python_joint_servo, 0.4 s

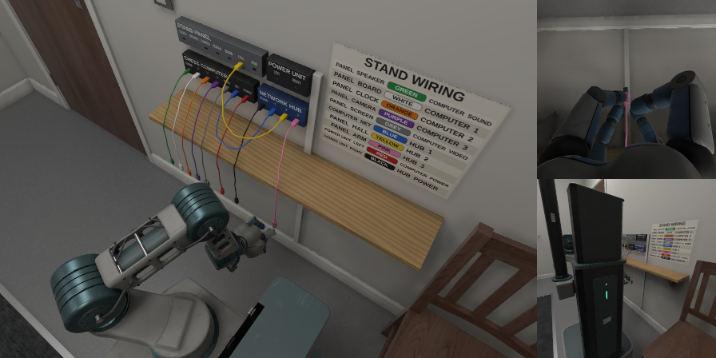R joints -24 134 69 112 -21 -45 -73, 138 -411 602, 0 -74 -67, 69 -48 53, 16, tips 0 -13 157, 21 0 125, 0 22 158, -22 0 158. Torso joints 487. Base. Camera -220 66 1693, 35 -50 -80, -82 -58 0
arm.servo_j([-0.411, 2.330, 1.204, 1.946, -0.366, -0.781, -1.270])
arm.gripper.move(0.016)
arm.move_thumb(0.000, -0.013, 0.157)
arm.move_index(0.021, 0.000, 0.125)
arm.move_middle(0.000, 0.022, 0.158)
arm.move_ring(-0.022, 0.000, 0.158)
torso.move(0.487)
base.move(0.000, 0.000, 0.000)

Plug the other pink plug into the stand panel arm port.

arm.servo_j([-0.391, 2.316, 1.228, 1.932, -0.375, -0.787, -1.298])
arm.gripper.move(0.017)
arm.move_ring(-0.022, 0.000, 0.157)
